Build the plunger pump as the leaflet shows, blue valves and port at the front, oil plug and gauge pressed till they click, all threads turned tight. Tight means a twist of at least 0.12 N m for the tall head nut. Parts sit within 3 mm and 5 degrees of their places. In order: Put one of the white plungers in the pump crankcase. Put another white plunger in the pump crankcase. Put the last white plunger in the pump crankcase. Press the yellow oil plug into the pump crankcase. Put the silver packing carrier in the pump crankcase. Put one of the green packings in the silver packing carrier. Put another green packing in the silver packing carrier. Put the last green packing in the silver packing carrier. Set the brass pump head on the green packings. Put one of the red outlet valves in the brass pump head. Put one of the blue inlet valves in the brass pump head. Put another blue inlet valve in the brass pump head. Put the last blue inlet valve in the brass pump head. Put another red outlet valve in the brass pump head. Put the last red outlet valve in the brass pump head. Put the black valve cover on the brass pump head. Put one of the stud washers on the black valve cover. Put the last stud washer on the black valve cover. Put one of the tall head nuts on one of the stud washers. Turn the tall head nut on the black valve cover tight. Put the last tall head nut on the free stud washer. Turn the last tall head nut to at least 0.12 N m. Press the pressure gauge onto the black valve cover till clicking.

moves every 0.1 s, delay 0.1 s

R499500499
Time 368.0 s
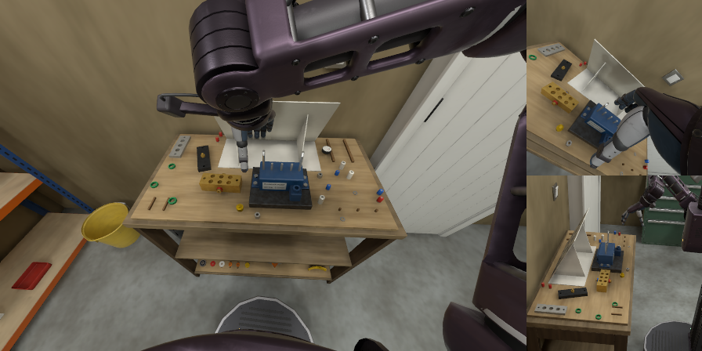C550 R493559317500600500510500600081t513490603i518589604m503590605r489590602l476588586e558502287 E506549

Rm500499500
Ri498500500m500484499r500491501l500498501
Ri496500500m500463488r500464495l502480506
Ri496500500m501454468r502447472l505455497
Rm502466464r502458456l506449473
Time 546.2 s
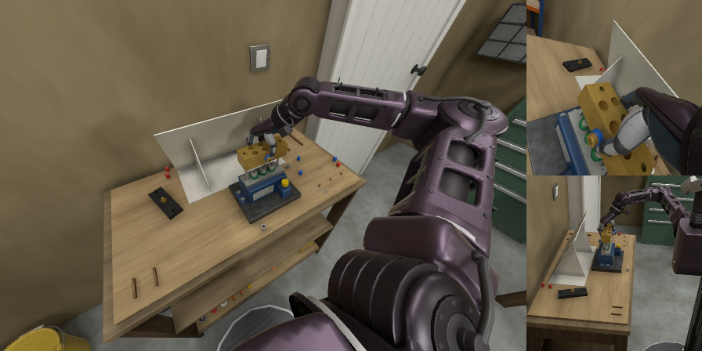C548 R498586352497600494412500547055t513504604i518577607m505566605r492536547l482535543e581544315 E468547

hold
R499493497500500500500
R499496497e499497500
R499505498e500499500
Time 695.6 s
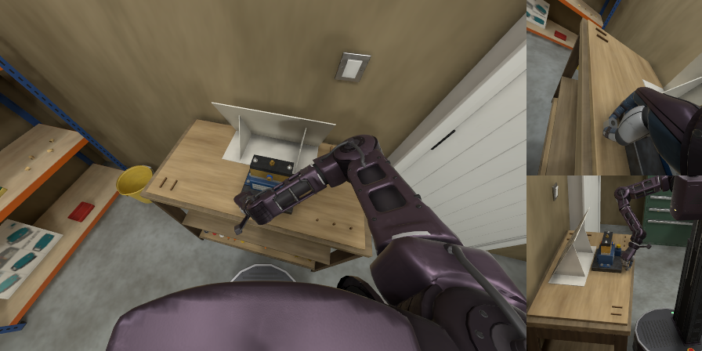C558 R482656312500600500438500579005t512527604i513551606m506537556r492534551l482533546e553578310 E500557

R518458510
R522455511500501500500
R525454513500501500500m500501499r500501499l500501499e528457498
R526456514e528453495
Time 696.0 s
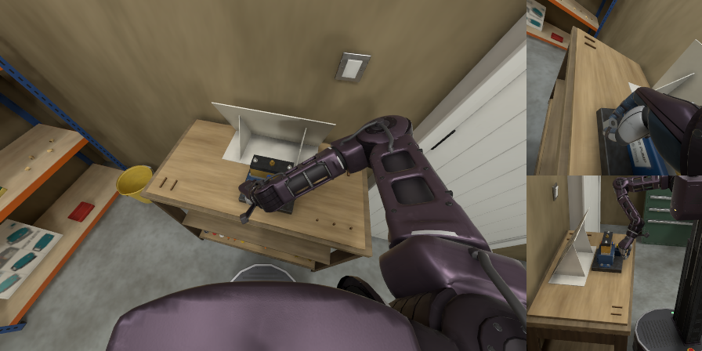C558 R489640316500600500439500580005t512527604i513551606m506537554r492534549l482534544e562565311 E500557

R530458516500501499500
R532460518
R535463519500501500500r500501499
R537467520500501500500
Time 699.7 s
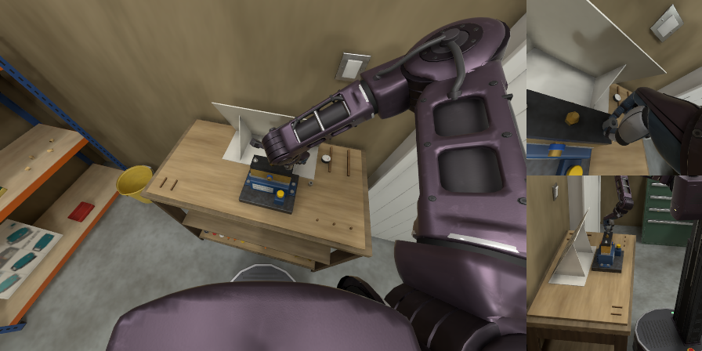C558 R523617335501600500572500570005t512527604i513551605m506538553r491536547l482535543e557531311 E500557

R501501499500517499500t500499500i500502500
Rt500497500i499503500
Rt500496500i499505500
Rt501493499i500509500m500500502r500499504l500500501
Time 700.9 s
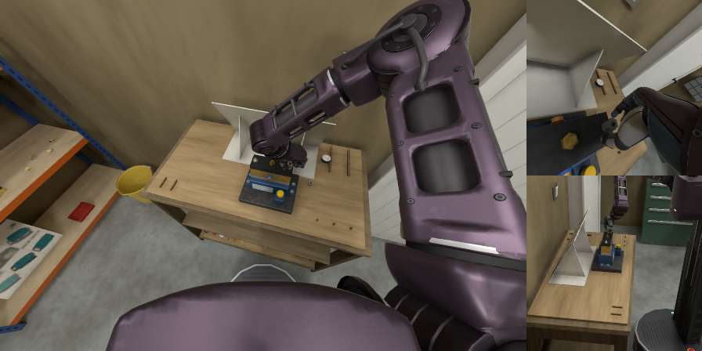C558 R523617335502600500591499542019t513518604i513561605m506537562r491535555l482533550e548528311 E500557

Rr500499501
hold
R499499499500488500500e502494498
R500499499500466500500
R500499499500449500500e522485492
R500499497500443501500e539494490
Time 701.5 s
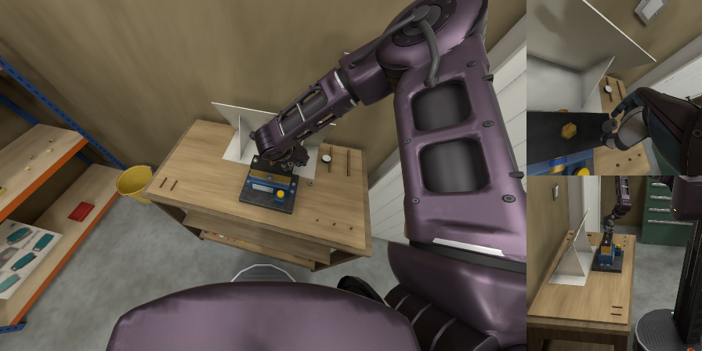C558 R523617335502600500567499574019t513518604i513561605m506537562r491534555l482533550e552525310 E500557

R499499497499442501500e561511488
R499499498499442501500e576526482
R500499499500442501500e575532475
R501499499501442501500e565531470
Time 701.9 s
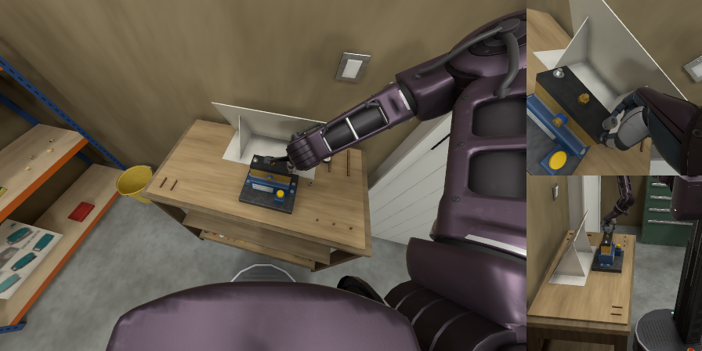C558 R523617334501600499502501600019t513518604i513561605m506537562r491534555l482533550e571529306 E500557

R500499500500442501500e548519472
R499500499500443501500
R498499500500451502500e491471498
R498498501500467501500e485474503
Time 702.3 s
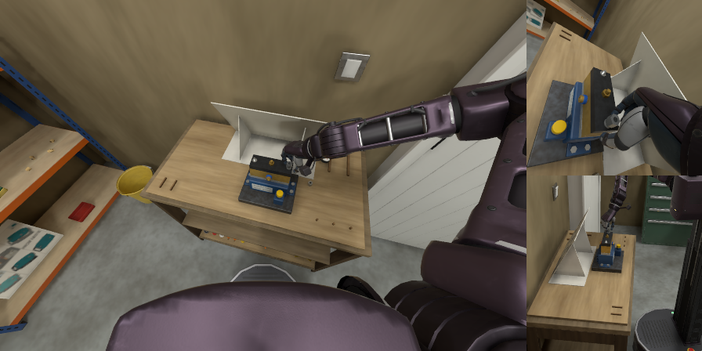C558 R522617334501600500429501570019t513518604i513561605m506537562r491534555l482533550e588535297 E500557

R499497503501480501500e492489502
R500498502501485500500
R500499501501485500500e510516498
R498500500500484500500
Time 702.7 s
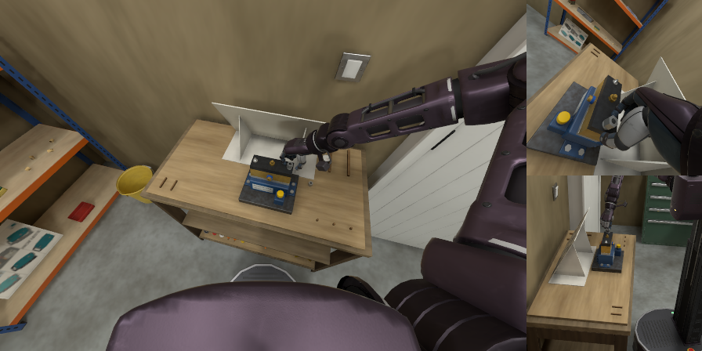C558 R523617335500600501411500545019t513518604i513561605m506537562r491534555l482533550e585529297 E500557

R499500499499484500500
R499499499500483500500
R499499499500471499500
R498499499500458500500e495530508
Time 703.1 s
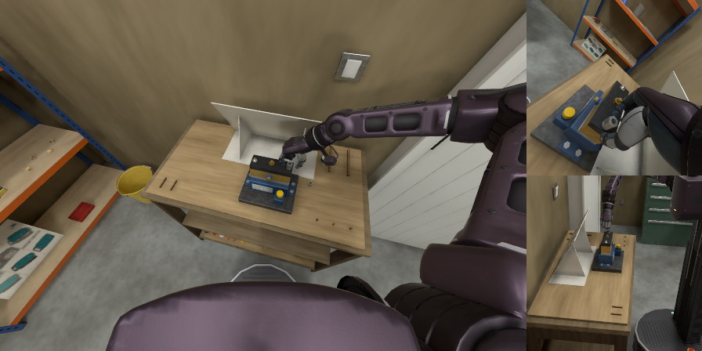C558 R522617335500600500402500522019t513518604i513561605m506537562r491534555l482533550e591541296 E500557

R498500499500457501500
R497499500500465501500
R498499499500478500500
hold
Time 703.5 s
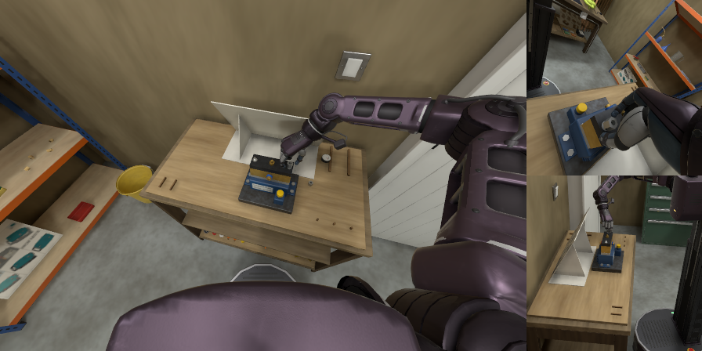C558 R522615335499600500405499469019t513518604i513561605m506537562r491534555l482533550e588550300 E500557

hold
R500500499
hold
hold
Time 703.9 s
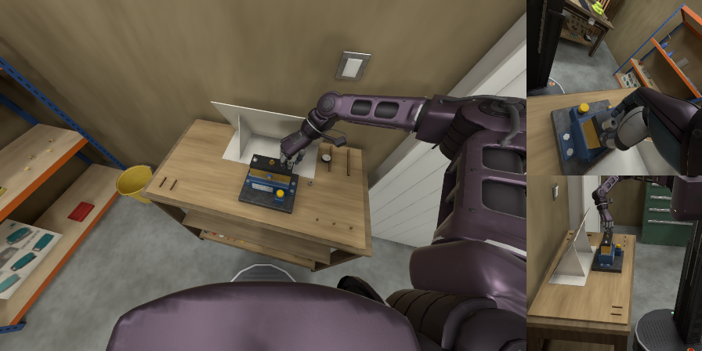C558 R522616335500600500406500465019t513518604i513561605m506537562r491534555l482533550e586550301 E500557

R500500499
R501499500t500504500i500495500
hold
Rt500504500i500495500
Rt500504500i500495500
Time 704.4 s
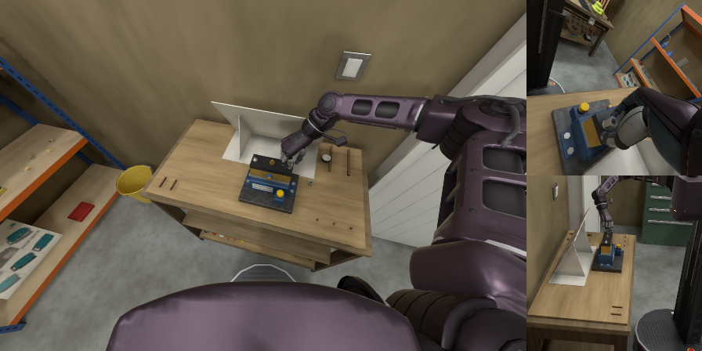C558 R523615335500600500406500465014t513521604i513557605m506537562r491534555l482533550e586550301 E500557

Ri500499500
Rt500504500
Rt500504500
hold
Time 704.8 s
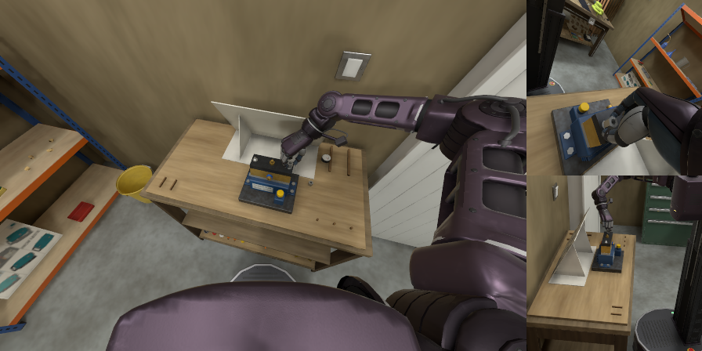C558 R523615335500600500406500465009t513526604i513557606m506537562r491534555l482533550e586550301 E500557

Rt500504500
Rt500504500
hold
Rt500501499i501496499
Rt500505498i501491498m500500499r500500499l500500499
Rt501510496i502487496m500500497r500500497l501500498
R499500499500503499500t501511496i502487496
R499500499500524499500m500500497r500500498l501501498e512489490
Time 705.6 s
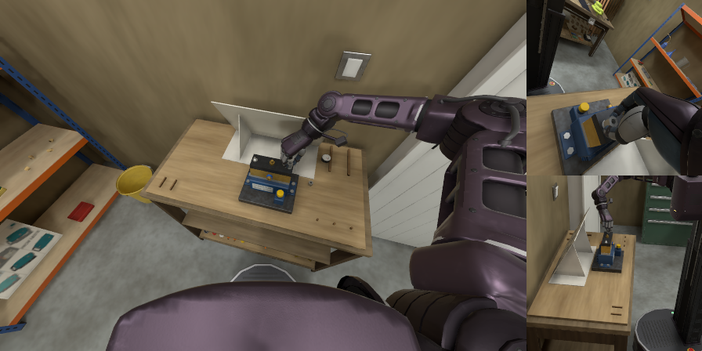C558 R523615335500600500406500465004t513529604i513555605m506537561r491534554l482533549e587550301 E500557

R499499499501544500500m500500497r500500498l501500498
R499499498501541501500r500500498l500500498
R499499498500527501500m500500497r500500498l500500498
R499500500500519500500e501481497
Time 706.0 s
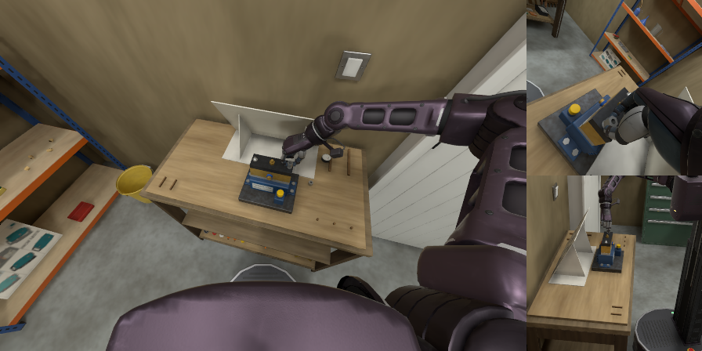C558 R523615335500600500400500509004t513530604i514555605m506537557r491534551l483533546e592544297 E500557

R499499500500517500500m500500498r500500498l500501498
R498499499500516500500t502511497m500500498r500501498
R498500499500517500500
R499500500500517499500e481467505
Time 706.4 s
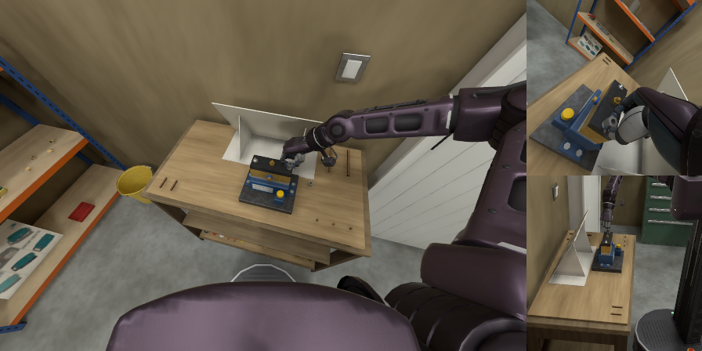C558 R523617335500600500406500534004t513529604i514554605m506537554r492534549l482534544e591538296 E500557

R499500498500517499500i501489497m500501499r500501499l500501499
R498500498499517500500
R498500499500517501500
R500500500500518500500
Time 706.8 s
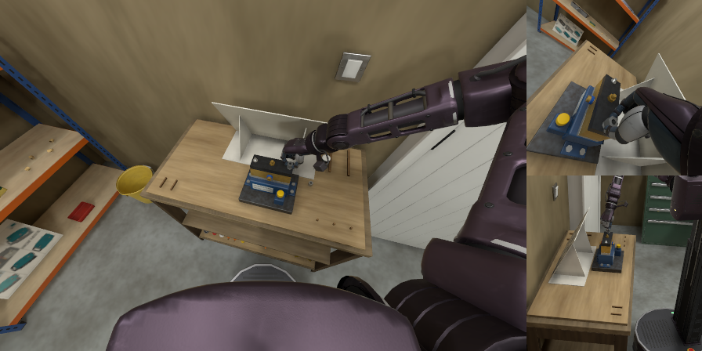C558 R523616335500600499418501557005t512529604i513554605m506538553r492535548l482535543e589534296 E500557

R499500499501518500500
R498500500501519500500
R499500500500518500500
R499500500500529500500
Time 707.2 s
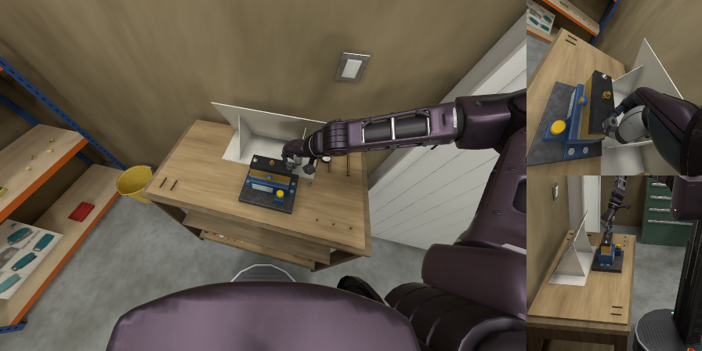C558 R522616335500600500435500576004t513529604i513554605m506538553r492535548l482535543e593542295 E500557

R498500500500546499500e488518513
R498500500500558500500e474511523
R498500500500562500500e454491532
R498500500500562500500e436470534
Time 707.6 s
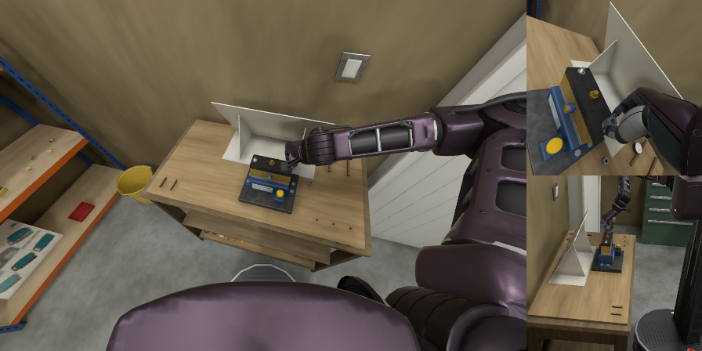C558 R522616335500600499484501599004t514529604i514554605m506538553r492535548l482535543e588547299 E500557

R498500501500562498500e423455529
R499500501500562498500e423458519
R500499501500564498500i501490497r500501499e431469510
R500499501500549499500t501505499i500495499e453483504
